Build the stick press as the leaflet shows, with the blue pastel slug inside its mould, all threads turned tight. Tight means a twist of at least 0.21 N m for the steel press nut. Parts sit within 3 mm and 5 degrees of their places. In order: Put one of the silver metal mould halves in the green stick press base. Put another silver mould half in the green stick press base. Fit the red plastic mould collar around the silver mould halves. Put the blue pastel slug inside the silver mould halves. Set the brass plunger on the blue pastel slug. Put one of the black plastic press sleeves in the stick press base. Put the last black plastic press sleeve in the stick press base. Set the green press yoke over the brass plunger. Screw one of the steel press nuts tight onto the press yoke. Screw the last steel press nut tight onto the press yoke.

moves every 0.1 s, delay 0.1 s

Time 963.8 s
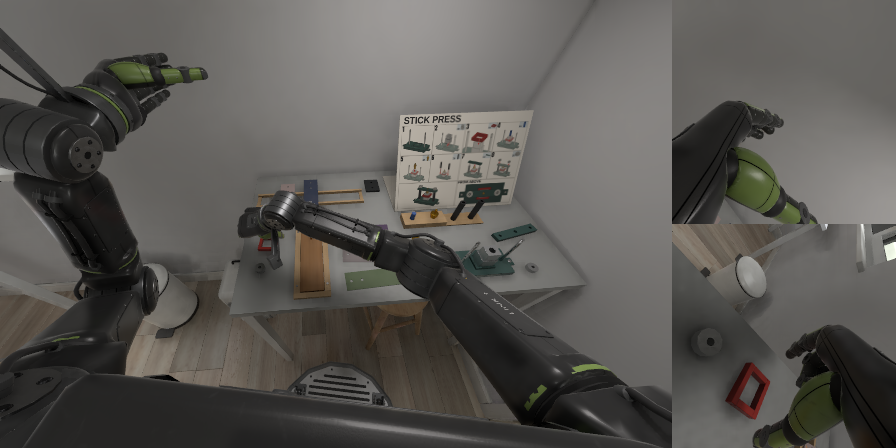C551 R448630347502590544400501502060t515496624i515598625m506544574r490540566l479539559e542589299 L439530356562505578578496438096t515512623i521394624m504394625r487393622l472396602e406598290

hold
hold
hold
hold
R502499499
hold
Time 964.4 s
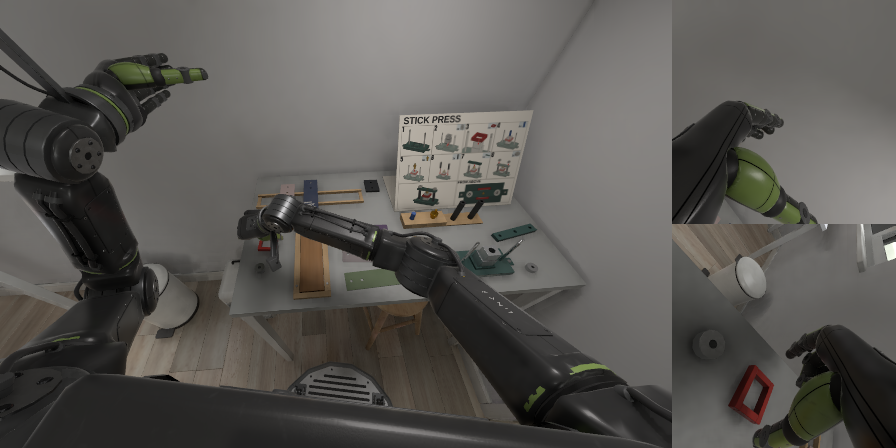C551 R448632348502590544400501502060t515496624i515598625m506544574r490540566l479539559e541588299 L439530356562505578578496438096t515512623i521394624m504394625r487393622l472396602e405598290

hold
hold
R502507500t500505500i500495500e500498501
R503515501e500496503
R503516501t500505500i500495500e499497502
R503513501t500505500i500495500e498498501
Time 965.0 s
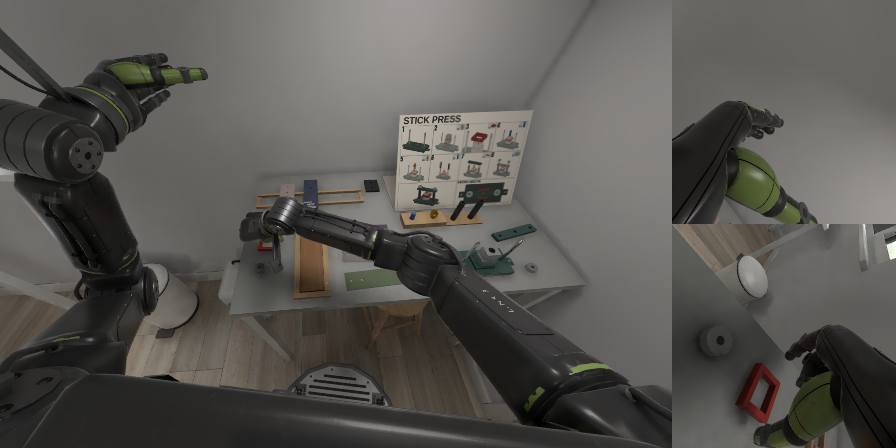C551 R448635348502590544400501502054t515500624i515594625m506544574r490540566l479539559e542587299 L439530356562505578578496438096t515512623i521394624m504394625r487393622l472396602e405598291

R502510500t500505500i500495500e498498501
R501506499t500505500i500495500e498498501
Rt500505500i500495500
R501500499t500505500i500495500
Rt500505500i500495500
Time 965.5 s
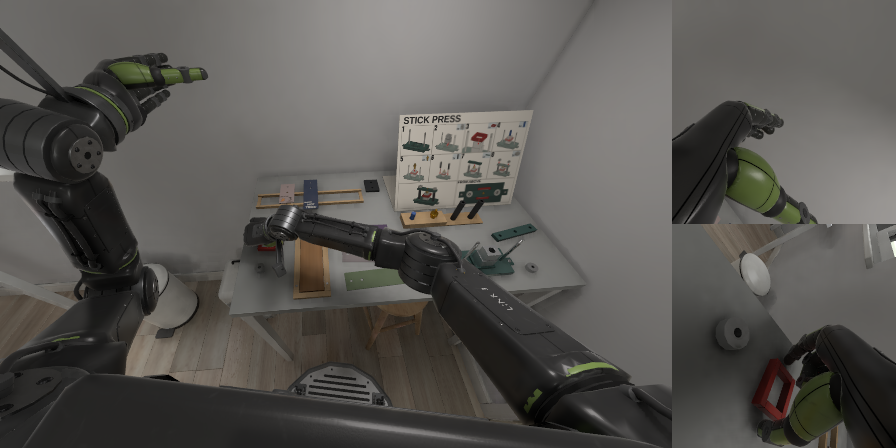C551 R449640349502590544400501502045t515506624i515587625m506544574r490540566l479539559e542587300 L439530356562505578578496438096t515512623i521394624m504394625r487393622l472396602e405598291

Rt500505500i500495500
Ri500495500
Rt501504500i500495500
Rt501504500i500495500
Rt501504500i500495500
